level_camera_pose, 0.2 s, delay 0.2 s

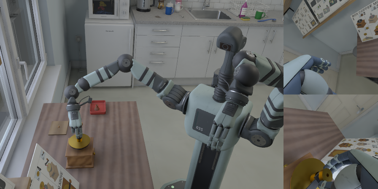R -247 854 946, 1 100 0, 27 -1 -96, 19, tips 11 22 104, 20 53 105, 5 54 104, -8 34 49. L 263 518 592, 0 100 0, 57 0 82, 81, tips 13 10 103, 18 -89 104, 3 -89 105, -11 -90 102. Base. Camera 1023, 4 54 84, 100 -7 0
R438714487501600500527499404019t500500500i500500500m500500500r500500500 L566630398500600500557500582081t500500500i500500500m500500500r500500500 B500500500

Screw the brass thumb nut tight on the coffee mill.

R439714487499600501447500415005t505518495i499492497m500494498r500501498
